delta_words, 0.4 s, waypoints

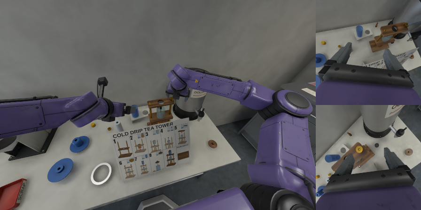R 108 390 465, 12 88 47, 96 3 -29, 88. L -157 344 332, 13 71 70, 98 0 -18, 94. Base. Camera 732, 0 70 71, 100 0 0

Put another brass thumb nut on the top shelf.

R left 5 down 7 near 17 tipaway 11 ccw 28 tipright 2 open 6
